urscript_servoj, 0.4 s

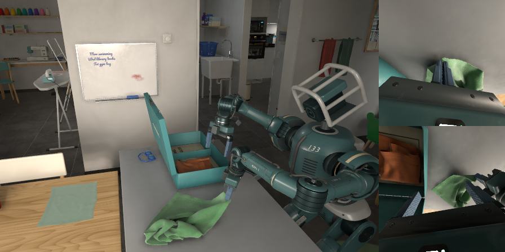R joints 118 43 -91 103 -73 93 -143, 453 -159 1004, 20 9 -98, -41 91 0, 110. L joints 99 21 -92 99 91 -82 40, 461 12 868, 16 -11 -98, 62 79 1, 3. Torso joints 247. Base. Camera 857 884 1550, -24 -90 -36, -97 26 0
servoj([2.0570, 0.7554, -1.5882, 1.8030, -1.2822, 1.6206, -2.4872]) # right
rq_move(0) # right
servoj([1.7339, 0.3723, -1.6060, 1.7199, 1.5967, -1.4265, 0.6899]) # left
rq_move(249) # left
set_torso([0.247])
set_base([0.000, 0.000, 0.0000])

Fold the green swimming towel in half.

servoj([2.0566, 0.7553, -1.5887, 1.8040, -1.2832, 1.6200, -2.4864]) # right
servoj([1.7674, 0.4510, -1.6113, 1.8918, 1.6352, -1.4570, 0.8101]) # left
rq_move(252) # left
